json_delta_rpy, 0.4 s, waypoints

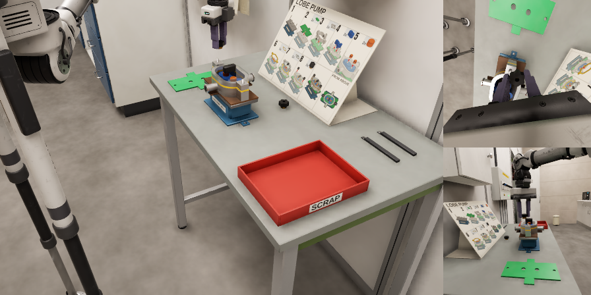R 752 -93 189, 0 0 -100, 99 17 0, 30. Camera -76 -941 633, 56 58 -58, 70 -71 -3

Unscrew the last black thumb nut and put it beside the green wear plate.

{"arm": {"position": {"x": 71.8, "y": 29.0, "z": -106.7}, "rotation": {"roll": 0.1, "pitch": 0.1, "yaw": 1.7}, "grip": 0.00}}
